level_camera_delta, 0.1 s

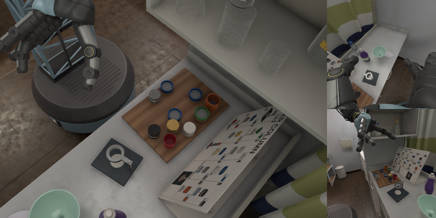R -200 487 352, -20 56 -80, -95 7 29, 126, tips 0 -77 176, 30 123 159, 0 73 178, -30 123 159. Camera 909, 5 87 48, 100 -6 0

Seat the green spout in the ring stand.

R514540503511487510486t500506500i500502498m500490500r500502498
